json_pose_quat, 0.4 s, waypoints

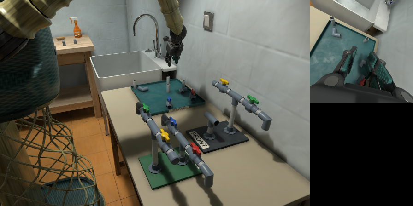R 811 136 239, 11 56 -82, 98 5 17, 35. Base. Camera 278 -1031 653, 30 82 -48, 94 -35 -2
{"arm": {"position": [0.811, 0.136, 0.239], "rotation": [0.150, -0.638, -0.710, -0.257], "gripper": 0.035}, "base": [0.000, 0.000, 0.000]}

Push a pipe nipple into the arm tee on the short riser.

{"arm": {"position": [0.816, 0.187, 0.122], "rotation": [0.240, -0.721, -0.579, -0.296]}}
